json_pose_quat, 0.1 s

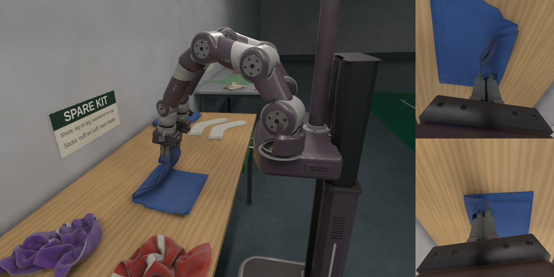R 497 -72 939, 18 5 -98, -98 1 -18, 4. L 497 56 935, 17 -5 -98, 99 0 17, 7. Base. Camera 83 928 1401, 24 -89 -38, -97 -24 -5
{"right": {"position": [0.497, -0.072, 0.939], "rotation": [0.081, -0.701, 0.707, -0.046], "gripper": 0.004}, "left": {"position": [0.497, 0.056, 0.935], "rotation": [0.080, 0.705, 0.704, 0.041], "gripper": 0.007}, "base": [0.000, 0.000, 0.000]}

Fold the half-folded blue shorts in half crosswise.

{"right": {"position": [0.497, -0.072, 0.938], "rotation": [0.080, -0.701, 0.707, -0.046], "gripper": 0.000}, "left": {"position": [0.498, 0.056, 0.935], "rotation": [0.080, 0.704, 0.704, 0.040]}, "base": [-0.043, 0.000, 0.000]}
